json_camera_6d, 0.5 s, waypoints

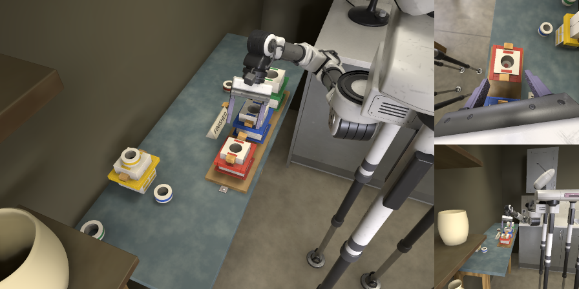R 77 -67 974, -20 93 31, -98 -19 -6, 76. Base. Camera 830, 0 -67 -74
{"arm": {"position": [0.077, -0.067, 0.974], "rotation": [-0.006, 0.315, -0.949, -0.980, -0.192, -0.058], "gripper": 0.076}, "base": [0.000, 0.000, 0.000]}

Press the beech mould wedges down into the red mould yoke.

{"arm": {"position": [0.068, -0.057, 0.951], "rotation": [0.597, 0.499, -0.628, -0.797, 0.282, -0.534], "gripper": 0.076}, "base": [0.000, 0.000, 0.000]}
